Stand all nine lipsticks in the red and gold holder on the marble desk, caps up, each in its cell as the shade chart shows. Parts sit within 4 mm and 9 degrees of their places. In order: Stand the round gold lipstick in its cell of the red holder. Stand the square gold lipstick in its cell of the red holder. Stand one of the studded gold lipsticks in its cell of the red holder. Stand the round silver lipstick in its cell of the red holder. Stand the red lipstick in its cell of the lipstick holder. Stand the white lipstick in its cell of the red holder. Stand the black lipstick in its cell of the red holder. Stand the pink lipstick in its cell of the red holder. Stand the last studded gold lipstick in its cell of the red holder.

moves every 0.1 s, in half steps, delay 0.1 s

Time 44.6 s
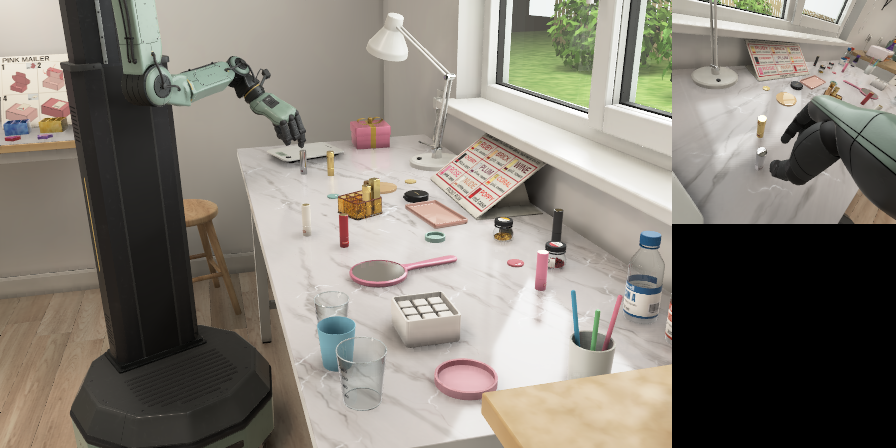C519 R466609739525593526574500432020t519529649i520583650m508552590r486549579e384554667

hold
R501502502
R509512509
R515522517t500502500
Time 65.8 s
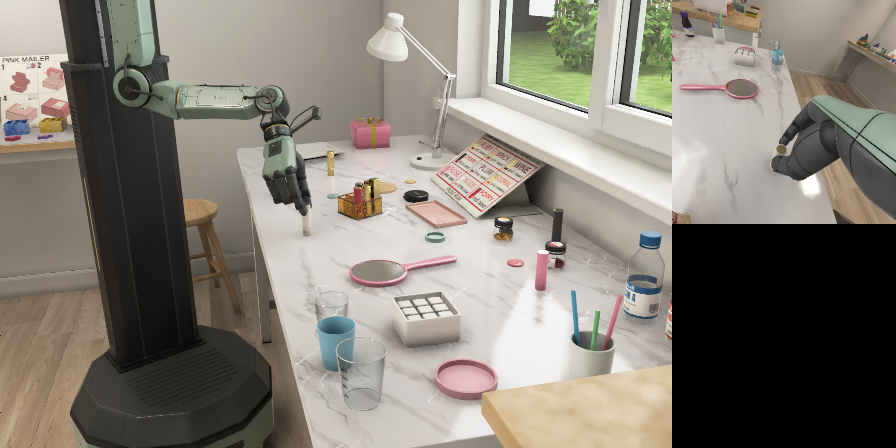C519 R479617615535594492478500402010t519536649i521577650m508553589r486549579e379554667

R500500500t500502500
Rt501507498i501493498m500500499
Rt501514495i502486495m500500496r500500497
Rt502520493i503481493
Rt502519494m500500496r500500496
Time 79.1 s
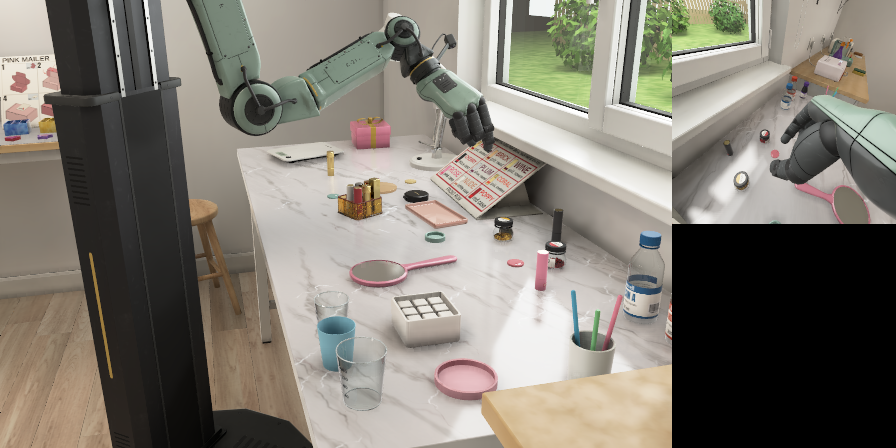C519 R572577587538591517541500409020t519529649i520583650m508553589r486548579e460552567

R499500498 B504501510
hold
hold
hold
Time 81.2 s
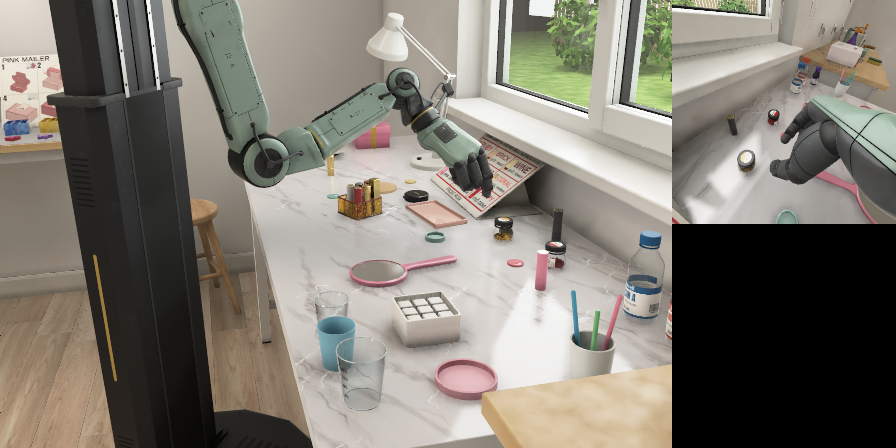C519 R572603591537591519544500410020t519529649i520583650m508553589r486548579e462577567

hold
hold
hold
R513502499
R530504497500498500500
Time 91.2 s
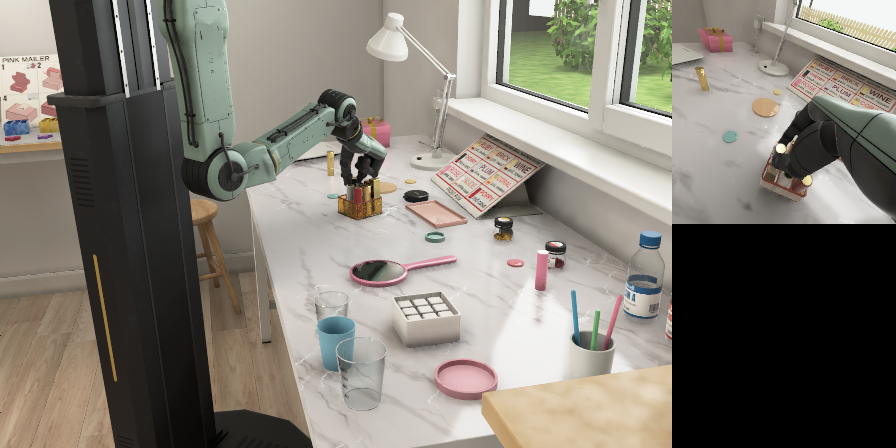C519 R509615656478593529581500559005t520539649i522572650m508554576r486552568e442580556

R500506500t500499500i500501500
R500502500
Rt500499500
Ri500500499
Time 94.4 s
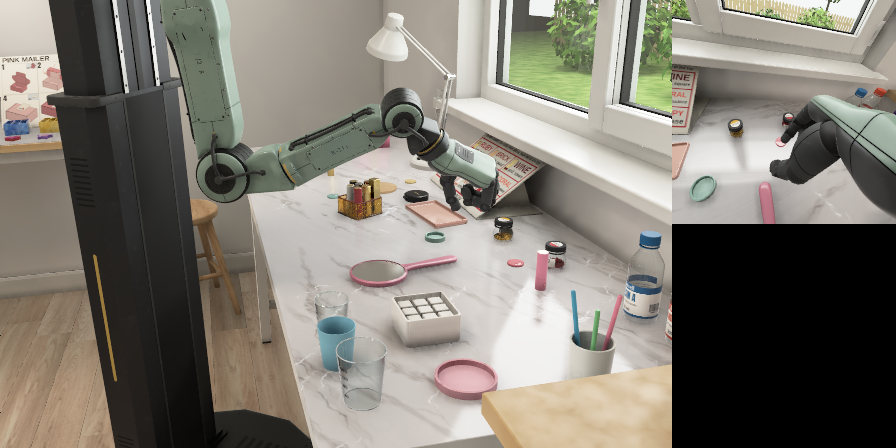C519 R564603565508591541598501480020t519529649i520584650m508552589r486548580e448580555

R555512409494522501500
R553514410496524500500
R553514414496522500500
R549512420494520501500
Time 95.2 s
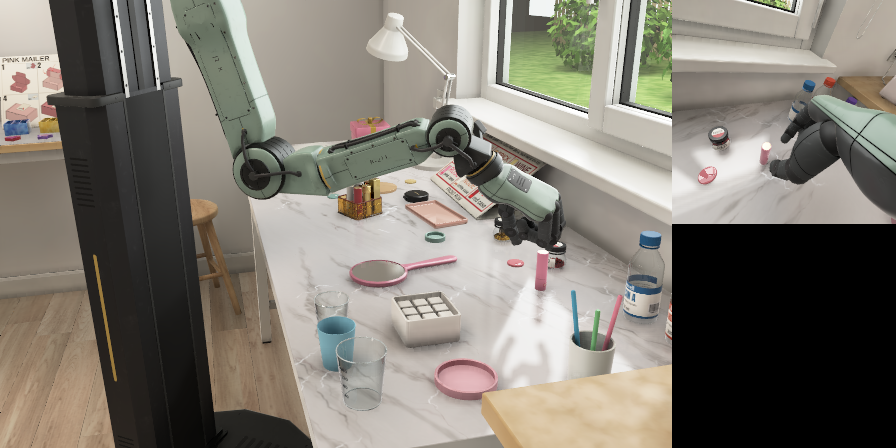C519 R585609530517593533588501452020t519529649i520584650m508552589r486548580e467577548

R508502488
R501500497498502501500
hold
R501500502
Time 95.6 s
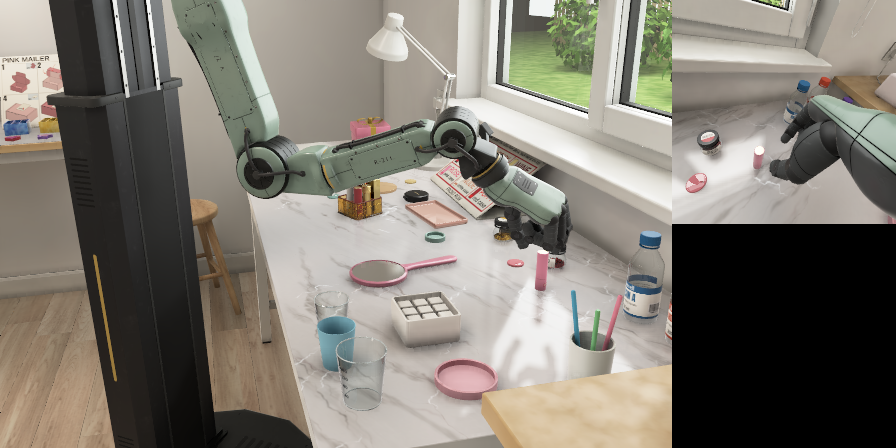C519 R587609526518593531586500449020t519529649i520584650m508552589r486548580e469576547

hold
hold
hold
R506510513
R512520525t500503500i500498500
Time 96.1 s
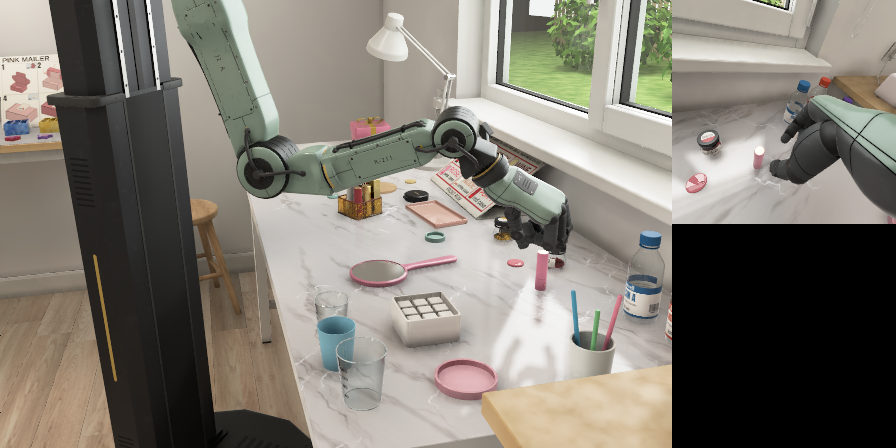C519 R587609526518593531586500449020t519529649i520584650m508552589r486548580e469576547

R516528530t500506500i500494500
R516532530499500498500
R514526525t500505500i501494500
R508518518t500505500i501494500
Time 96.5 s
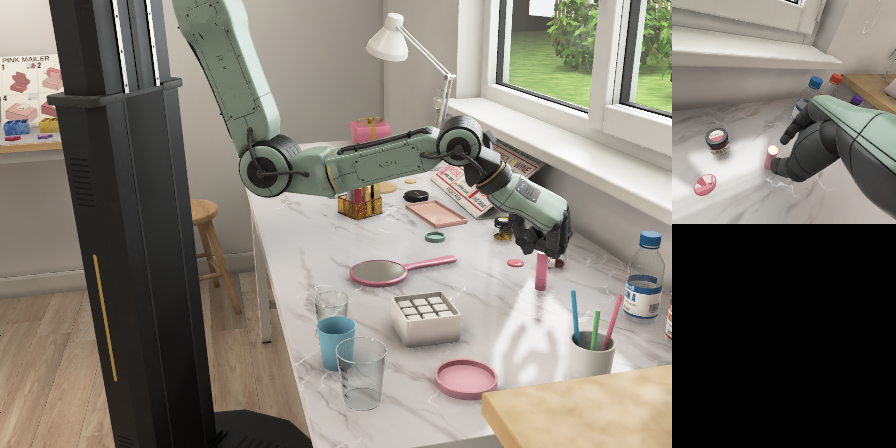C519 R591615532518593531586500449013t520534649i520580650m508552589r486548580e470576548

R506508508i501494500
R501504502t500505500i501494500
R500500500t500502500i500497500
Rt500507498i500493498m500500499r500500499
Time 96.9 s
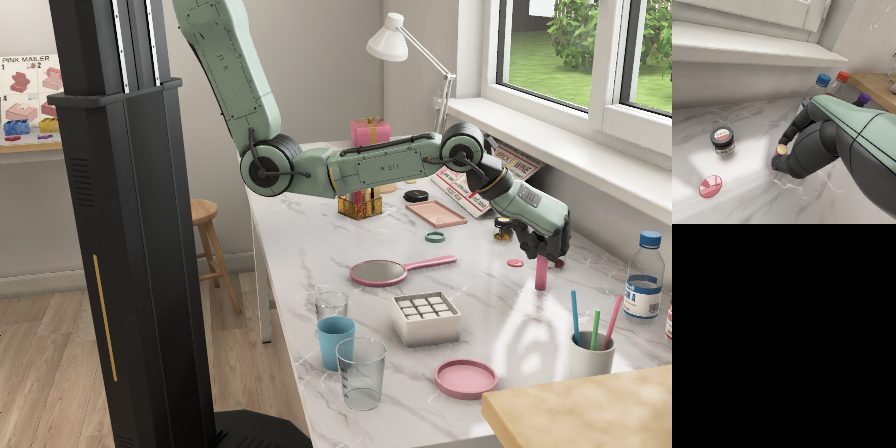C519 R592618535518593531586500449007t520538649i521574651m508552589r486548580e470576549

Rt501514495i502486495m500500496r500500497
Rt502520493i503481493r500500496
Rm500500496
Ri503482494m500500496r500500497
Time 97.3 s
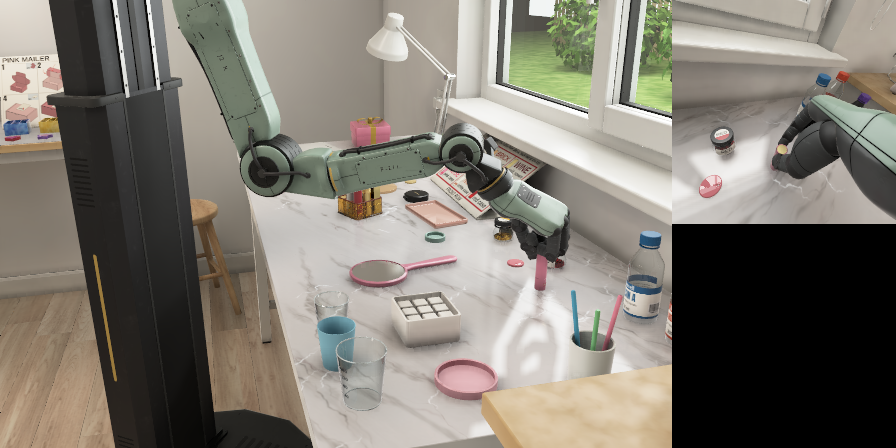C519 R592618535519593531586500449004t520539648i521572650m508553586r486548577e470576549

R500496500m500500496r500500497
R500482500m500500496r500500497
R499466503500498500500i503481493m500500496r500501497
R491450513502492499500r500501497
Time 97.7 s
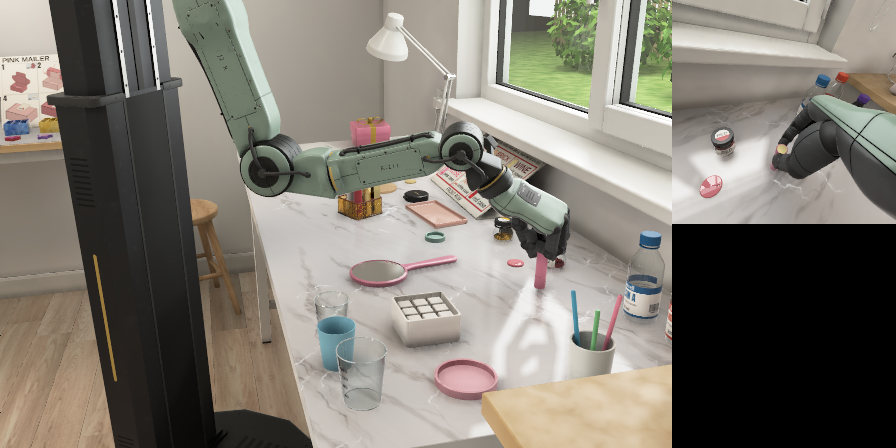C519 R592617535519593531586500449004t520540648i521572650m508553582r486548574e470576549

R481436526504486498500m500500497r500501497
R472436544504478500500m500500497r500501497
R462442557504470500500
R458450566506466499500m500501498r500501498
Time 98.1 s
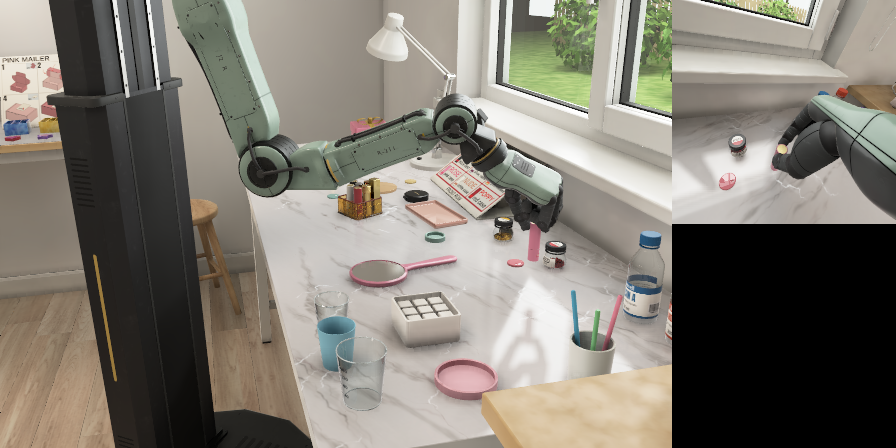C519 R588603541516593534591499458004t520540648i521572650m508553578r486550570e469576549

R457456568506466499500
R457460568506466499500
R456464571507464501500
R454468572505464502500
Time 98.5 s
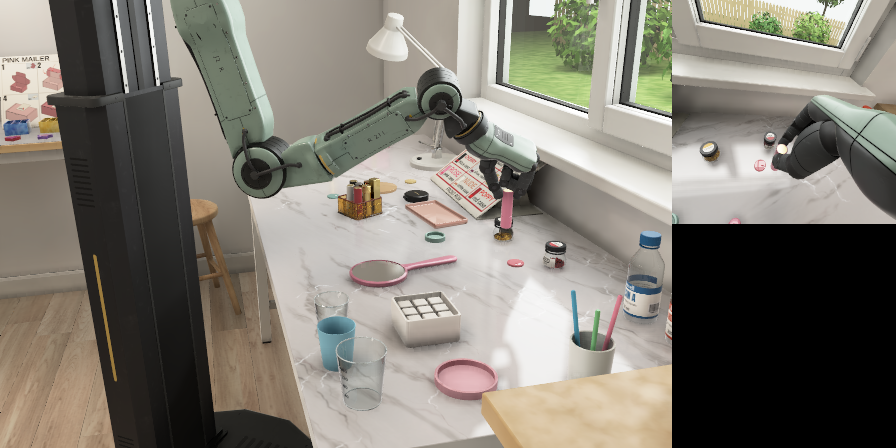C519 R578593556508591540598499482005t520540648i521572650m508554576r486551568e466577551

R453470575504464500500
R454474576504464500500
R452478577503466503500
R452482577503466503500
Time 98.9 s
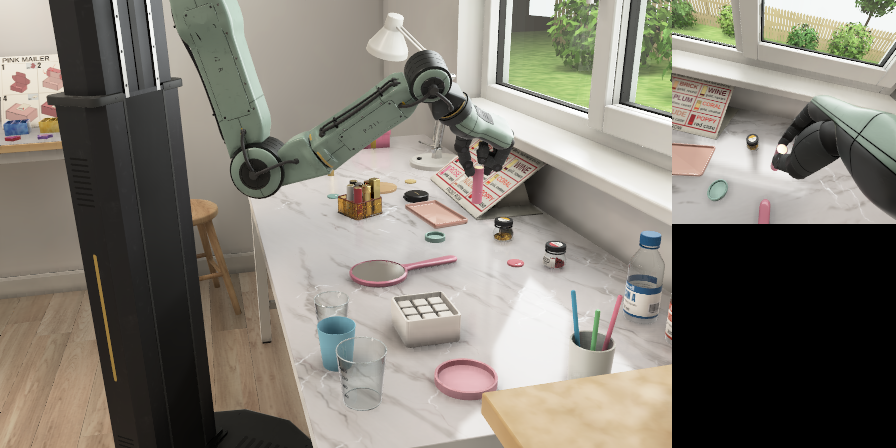C519 R568586572498590543600499508005t520540648i521572650m508554576r486551568e465577552

R450486578503464501500
R449490581503464501500
R450494583501466502500
R450496583501466502500
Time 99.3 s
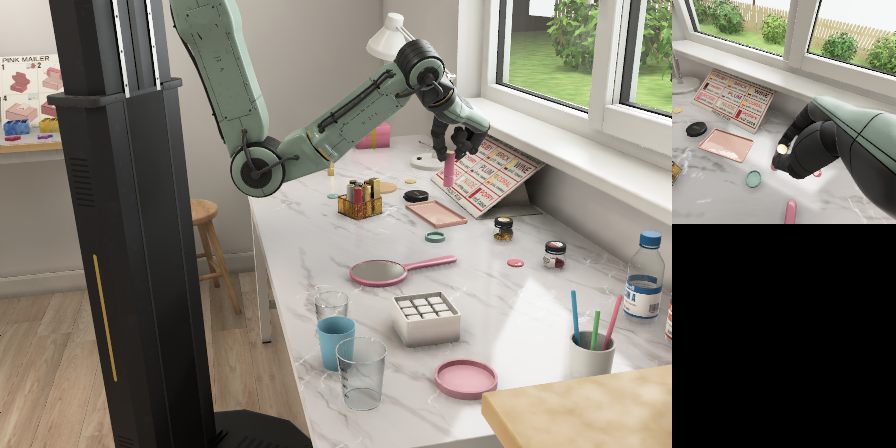C519 R556583590486590541594499534005t520540648i521572650m508554576r486551568e464578555

R449496581501466502500
R449498581500466500500
R450500583500466500500
R450504583500466500500
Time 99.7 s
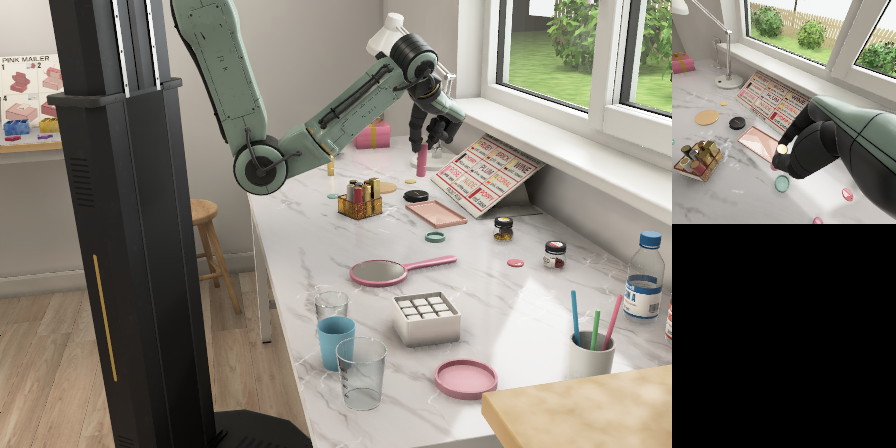C519 R546582605477590536584500554005t520540648i521572650m508554576r486551568e464578558

R450506583499466498500
R451508584499466498500
R451512584499466498500
R452514582499466498500
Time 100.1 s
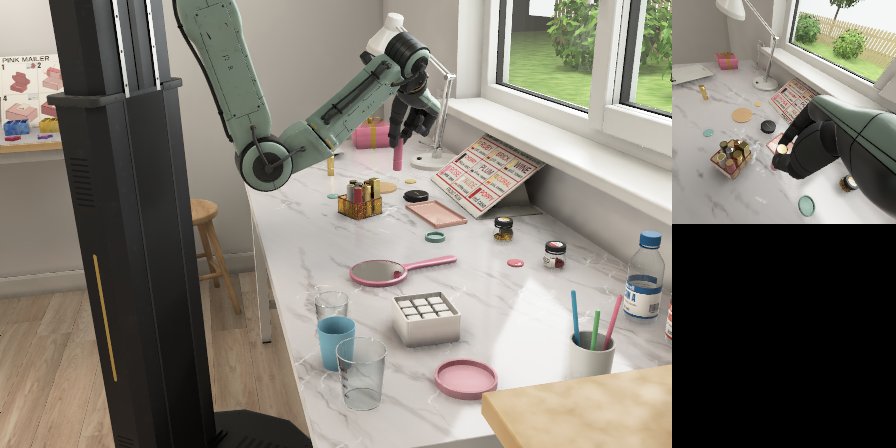C519 R535583623470591528567500574005t520540648i521572650m508554576r486551568e465577563

R452514582499466498500
R451516584501468497500
R453518584501468497500
R453520579501468497500
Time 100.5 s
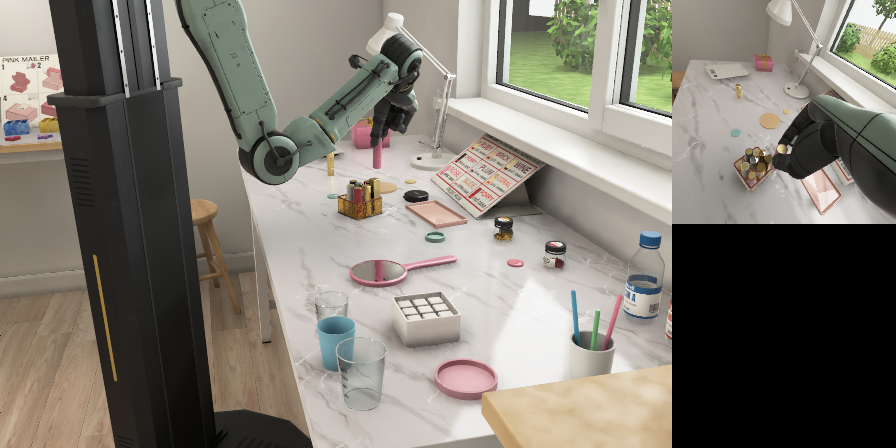C519 R524586641465592517546501589005t520540648i521572650m508554576r486551568e467576569

R457518575501470497500
R465516562501476497500
R473512547501482497500
R479510532502488499500
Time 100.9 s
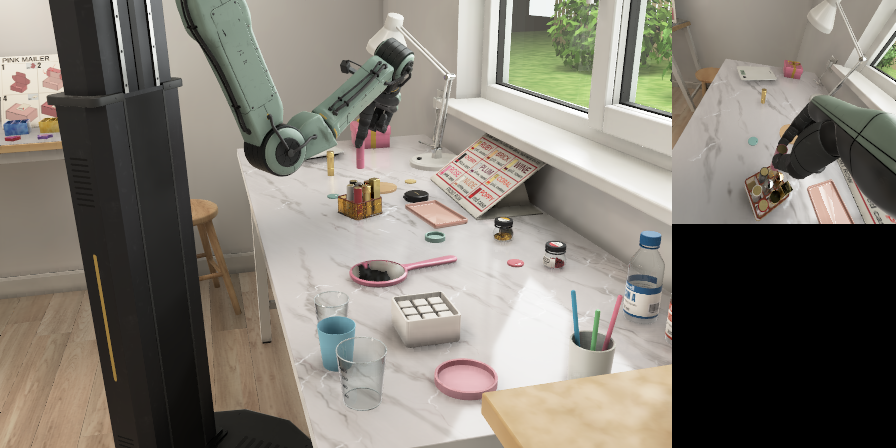C519 R513591659465593508522500598005t520540648i521572650m508554576r486551568e469574577

R486506522502492499500
R494502511
R499500503500498500500
hold
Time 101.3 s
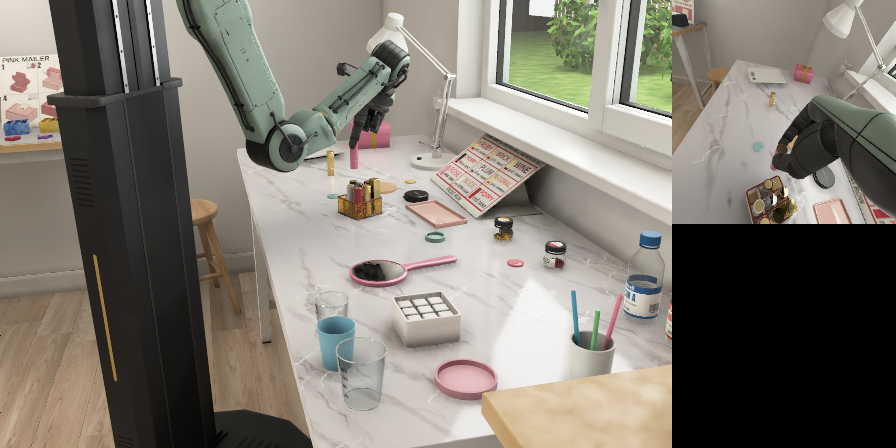C519 R510592664465594506515500599005t520540648i521572650m508554576r486551568e470573579

hold
hold
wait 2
R494500487500502500500
R486500474
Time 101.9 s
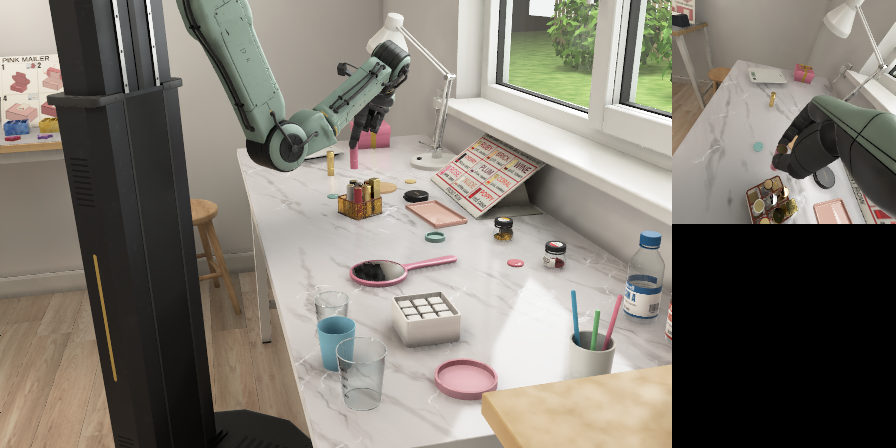C519 R510592664465593505515500599005t520540648i521572650m508554576r486551568e470573580

R477498460
R473498455
R479502464501502502500
R486510474
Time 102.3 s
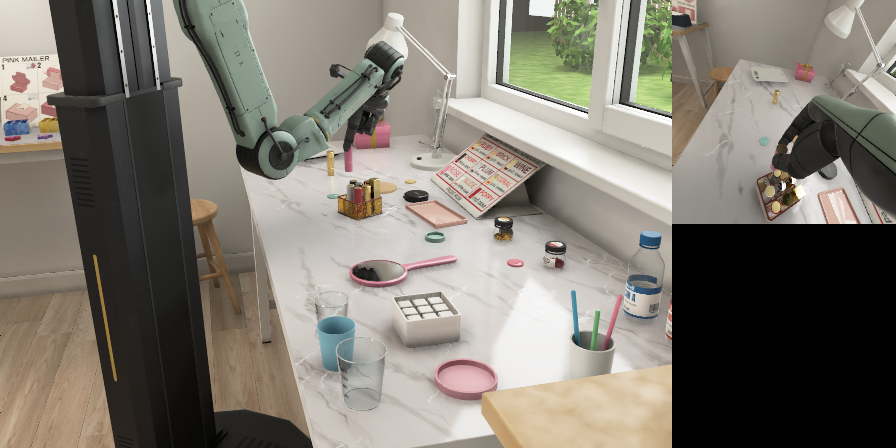C519 R506592656465594506516500599005t520540648i521572650m508554576r486551568e464576574

R493526485
R498542496
R500548500
R500546500
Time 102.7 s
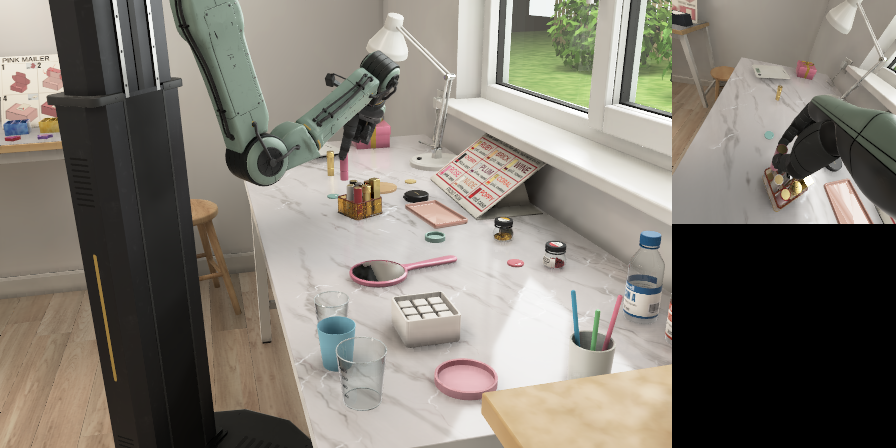C519 R504597653464593507517499599005t520540648i521572650m508554576r486551568e460577570

R500538500
R500528500
R500520500
R500514500
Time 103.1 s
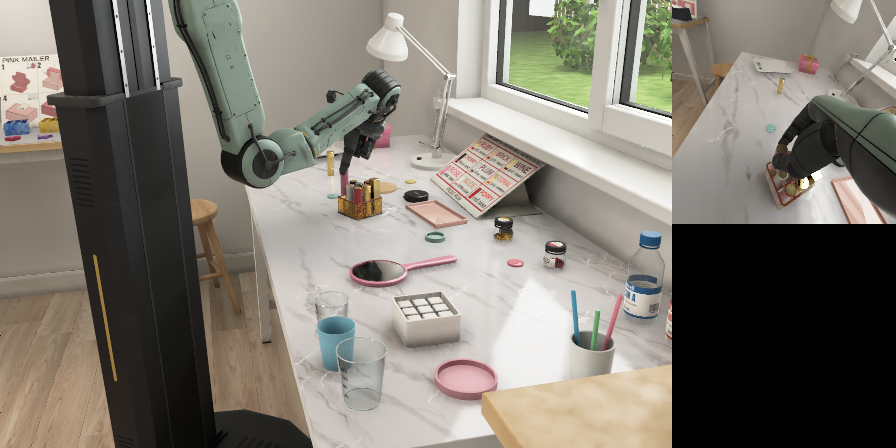C519 R504606653464593506516500599005t520540648i521572650m508554576r486551568e458578569

hold
hold
R500500500
hold
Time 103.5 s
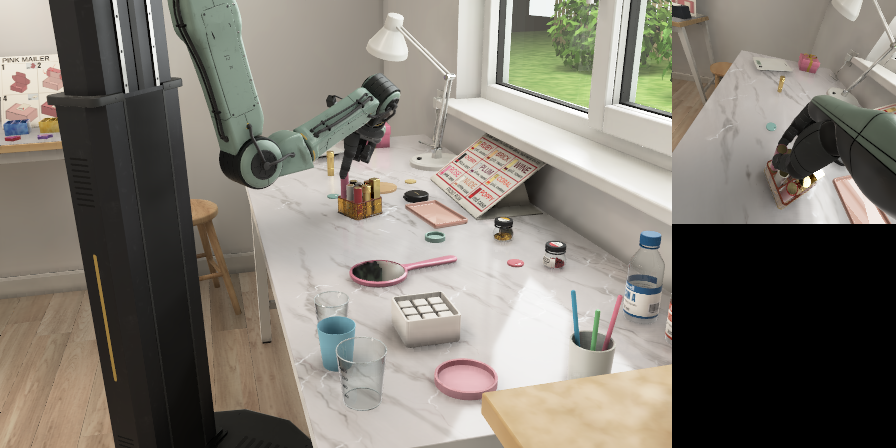C519 R504608653464593506517500599005t520540648i521572650m508554576r486551568e458578568

R500502500
R498510501
R497518499
R499526498
R500530500
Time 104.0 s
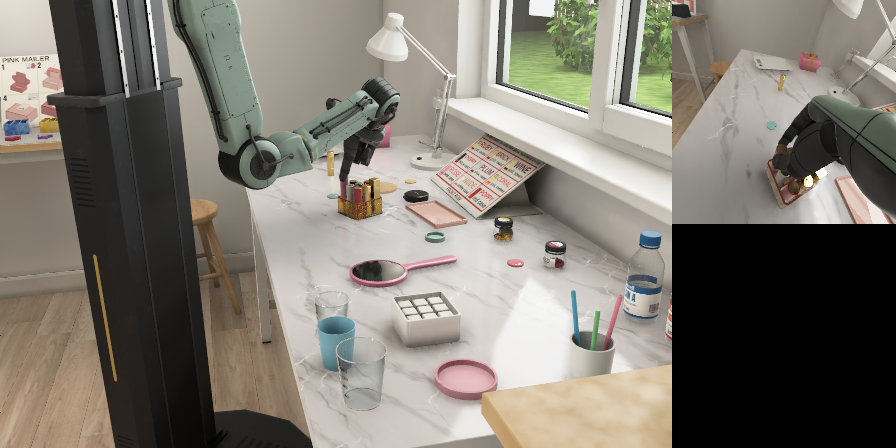C519 R503610653464593506517500599005t520540648i521572650m508554576r486551568e457578568

R500526500
R500518500t502514496i502486495r500501500
R500510500t501505499i501495499
R500504500t500499500i500501500r500499500
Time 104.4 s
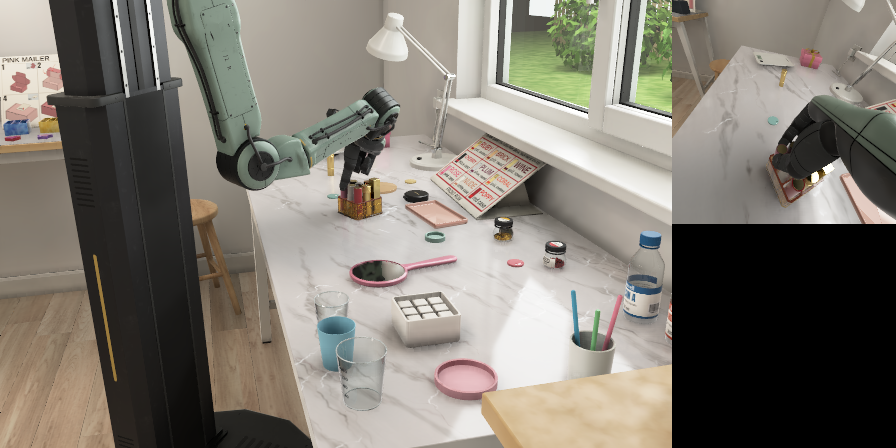C519 R503616653464593506516500599005t520539648i521572650m508554576r486551568e456579567

R500502500r500499500
Rt500499500i500501500
hold
Rt500497500i499503500
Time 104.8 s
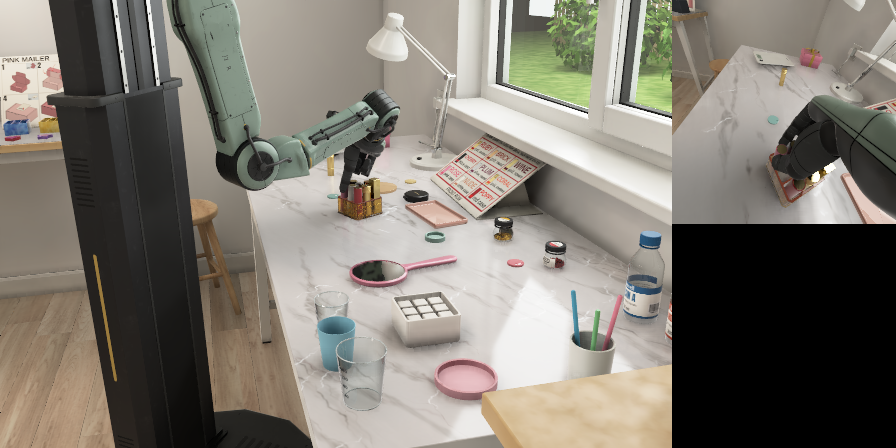C519 R503617653464593506517500599008t520537649i521574650m508554576r486550568e456579567

Rt500496499i499504499
hold
Rt500499500i500502500m500500502r500500502
Rm500501505r500499506
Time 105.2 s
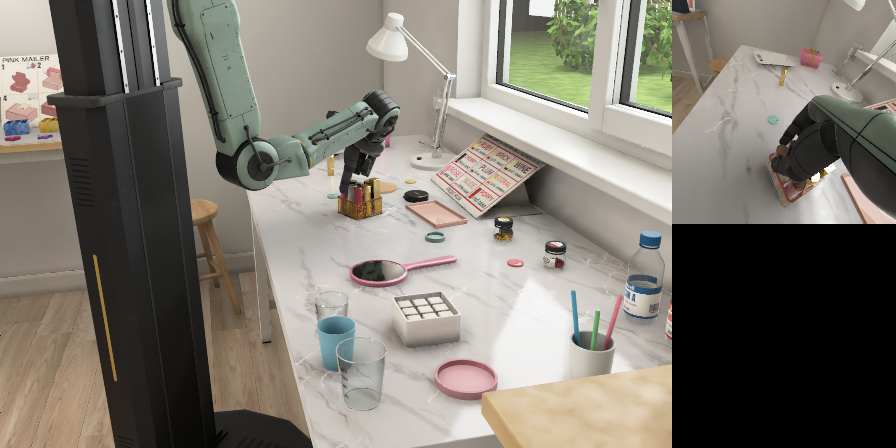C519 R503617653464593506517500599013t519534648i521578650m508554576r486550568e456579567

Rm500498508r500499508
R500496500m500496507r500499507
R500482500m500499507r500499506
R499466503t500497500i499502500m500501506
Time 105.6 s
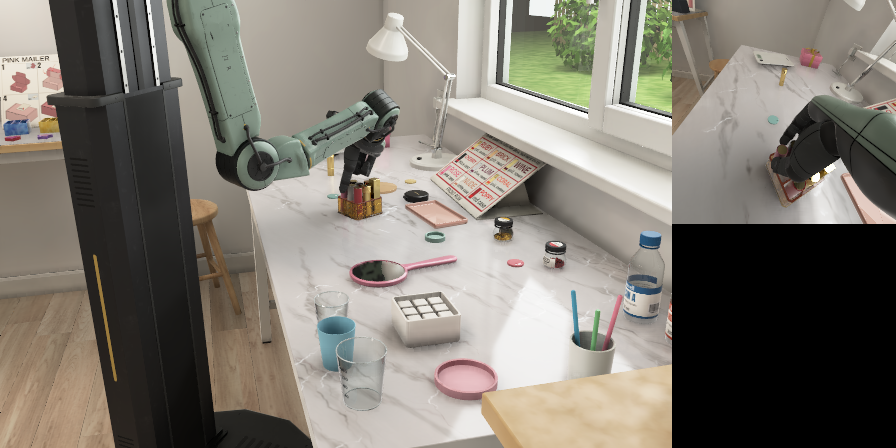C519 R503616653464593506517500599012t519534648i521579650m508552583r486549575e456579567

R500454509500502500500t500494500i499505500r500500503
R498454519499506503500t500495500
R496466539500514504500
R494480558503520505500
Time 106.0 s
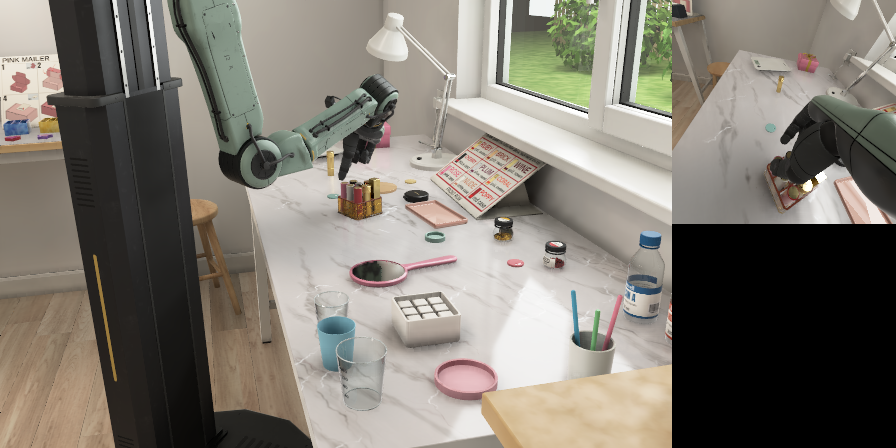C519 R503607655464593507519500598019t519530649i520583650m508553589r486549580e458578569

R493492571503524507500
R493500580503528507500
R493500585503530505500
R493498585503530503500
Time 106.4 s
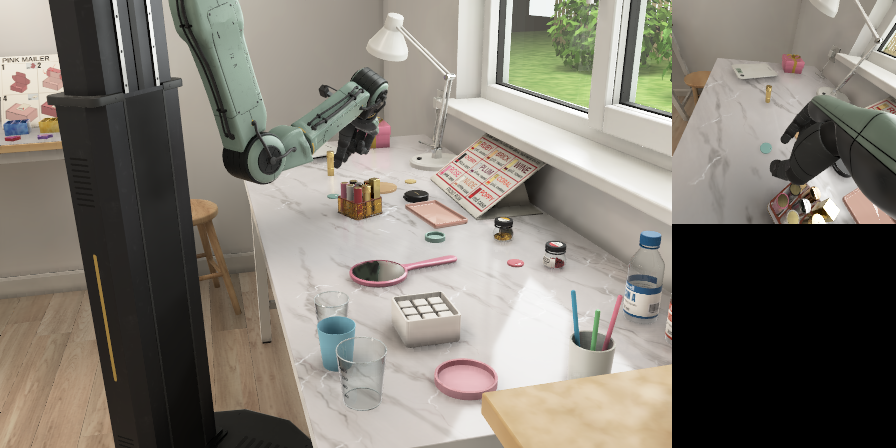C519 R502605668461591514534500594020t519529648i520583650m508553589r486549580e459577574

R493496585503530501500
R493494585502528499500
R495494584501528497500
R495496584500528496500
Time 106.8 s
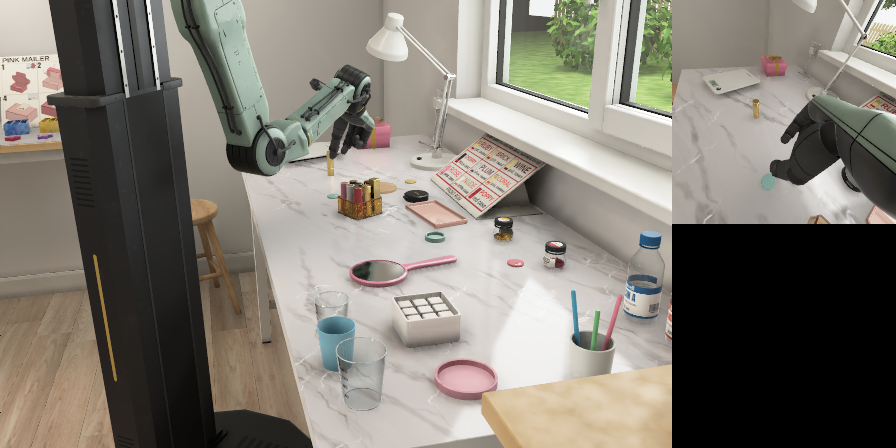C519 R500604688463590523554501584020t519529648i520584650m508553589r486549580e460575581

R494500582498528496500
R495504579498528496500
R495506579497526495500
R494510578497526495500
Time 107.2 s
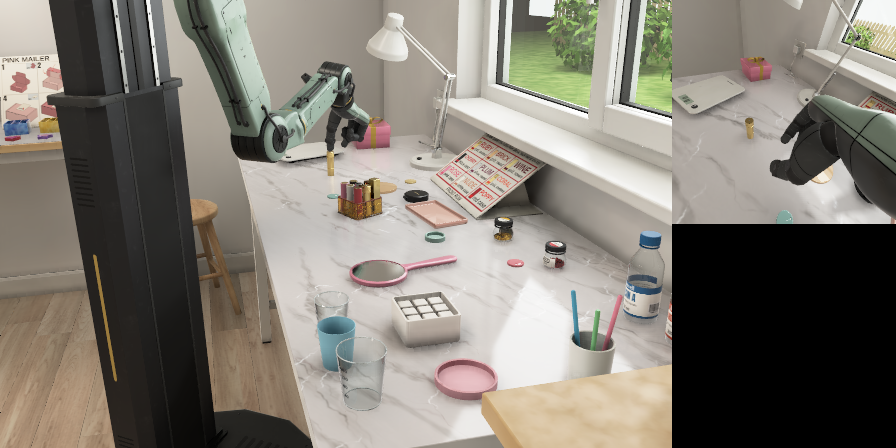C519 R500604709471591529572501570020t519529648i520584650m508553589r486549580e460571593

R495512571497526495500
R495514562497522495500
R497512550498518496500
R497508537499514498500
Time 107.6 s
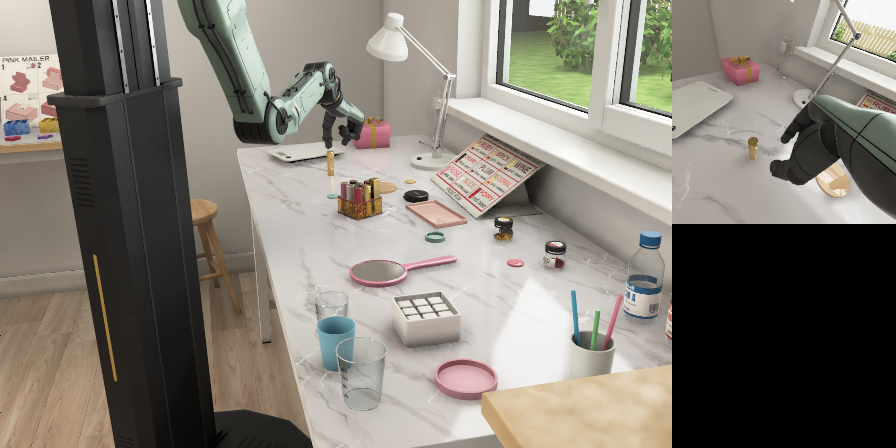C519 R499607725479593531583500555020t519529648i520584650m508553589r486549580e459565606

R497506523499508498500
R500504513499504498500
hold
hold
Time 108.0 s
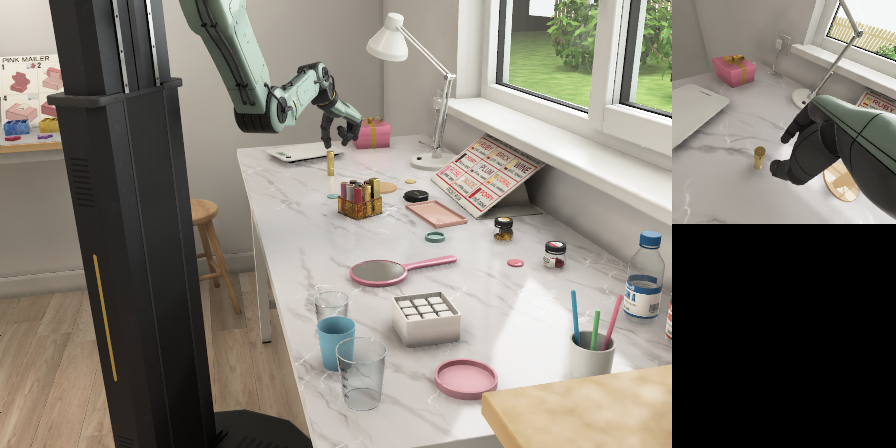C519 R498608731482593531587500549020t519529648i520584650m508553589r486549580e459561612

hold
hold
hold
R493512510
R485524520t500502500i500497500
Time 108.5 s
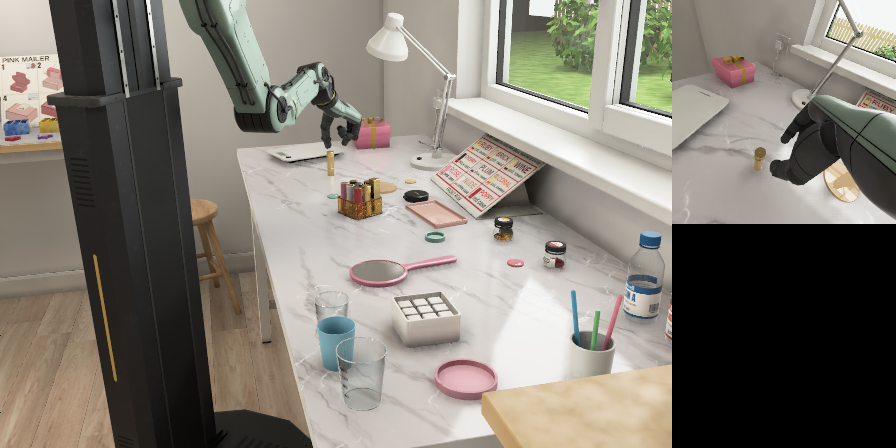C519 R499608731482593532587500549020t519529648i520584650m508553589r486549580e459561612

R481532526t500505500i501494500
R481534526
R488526521t500504500i501494500
R491518515t500504500i500494500
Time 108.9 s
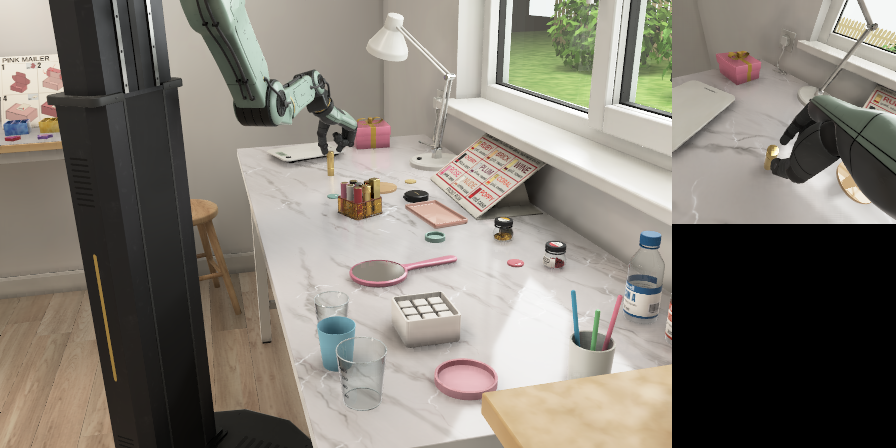C519 R495615737482593531587500549014t519533648i521579650m508553589r486549580e458558617

R495508509i500494500
Rt500504500i501494500
Rt500500499i500498499
Rt500507498i501492497m500500499r500500498
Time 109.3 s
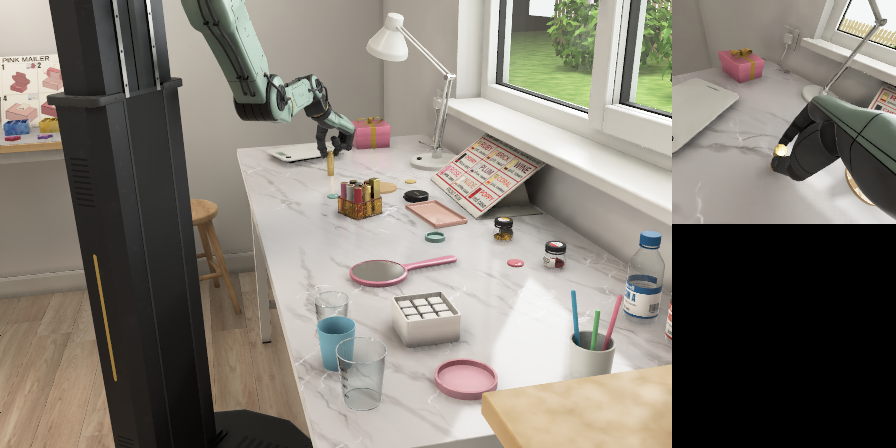C519 R494617739482593532587500549009t520536649i521573651m508553589r486549580e458556619

R500502500t501514496i502486495m500500496r500500496
Rt502519495i503482494
Rm500500496r500500496
Rt502518495m500500496r500500497
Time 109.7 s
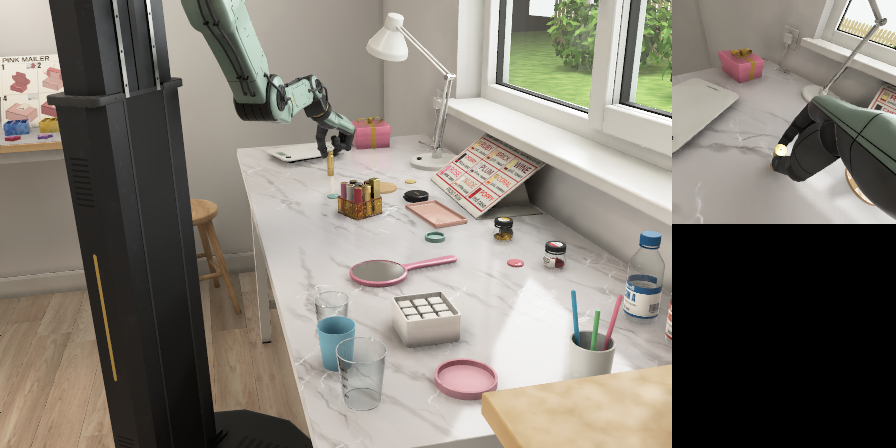C519 R494618739482593532587500549007t519537648i521571650m508553586r486549576e458556619

R499498498m500500496r500500497
R499486498m500500496r500501497
R501470497500502500500
R506452493m500500496r500501497
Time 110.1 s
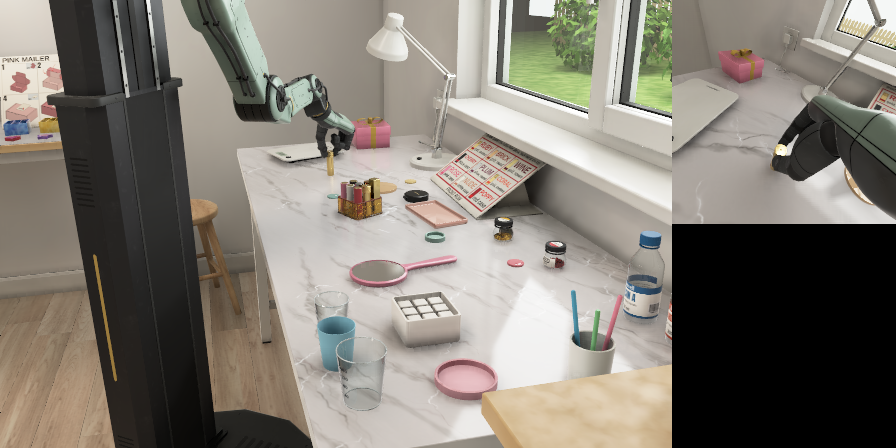C519 R494616739482593532587500549006t519537648i521571650m508553582r486549573e458557619

R510440482501504502500
R517436466503510503500t503518495m500500497r500501497
R527442448506516504500m500501497
R533450434508518503500
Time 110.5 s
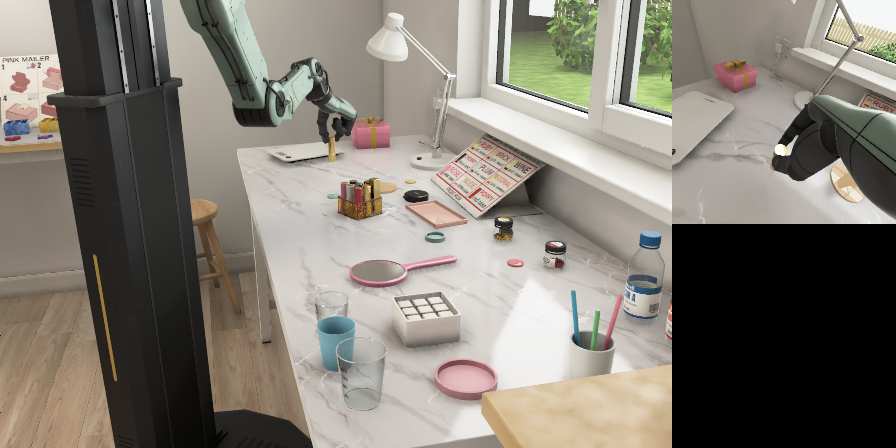C519 R496604734483593534589500545006t519537648i521571650m508553578r486550569e458560615

R536454426508520503500r500501499
R536462422506520504500
R537470417503520503500
R537480413503520501500
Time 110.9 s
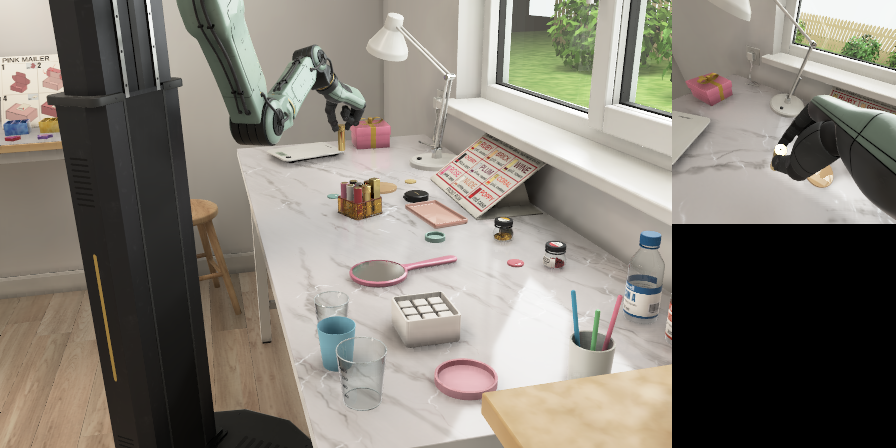C519 R503594721486590541594499533007t519537648i521572650m508554575r486551568e457567603

R538486410500522500500
R537492408498522501500
R536498406496520500500
R534502407495518498500
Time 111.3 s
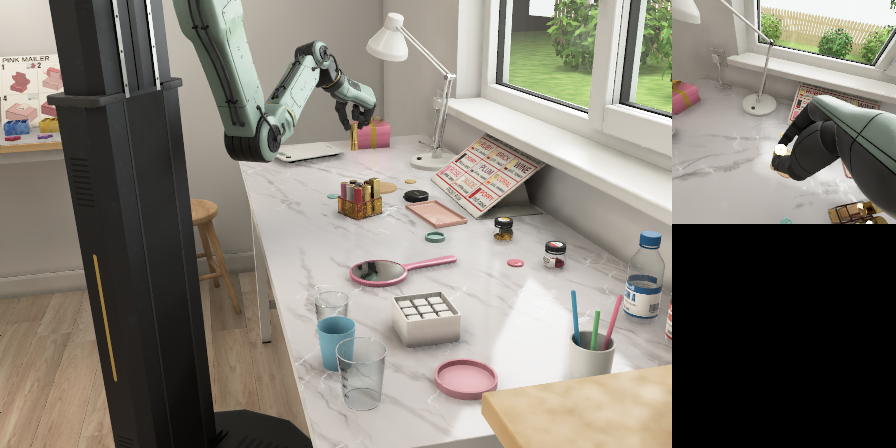C519 R512590699493589545599500515007t519537648i521572650m508554575r486552568e456573591

R533504405493520499500
R533506405492520502500
R534506407492520502500
R532506412493518499500
